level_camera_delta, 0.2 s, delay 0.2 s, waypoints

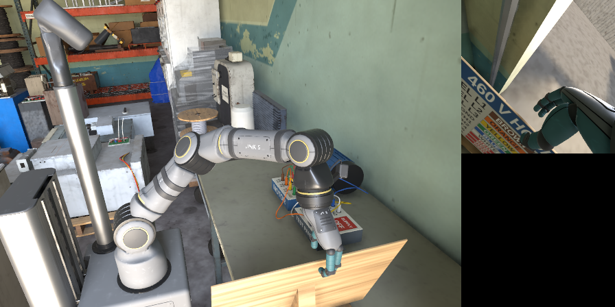R 148 442 484, -8 94 32, 23 33 -92, 40, tips 13 14 104, 17 67 106, 4 66 105. Base. Camera 764, -2 41 91, 100 6 0

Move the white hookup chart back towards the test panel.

R496535510500500500489t500505500i500493500m500496500 B500499500
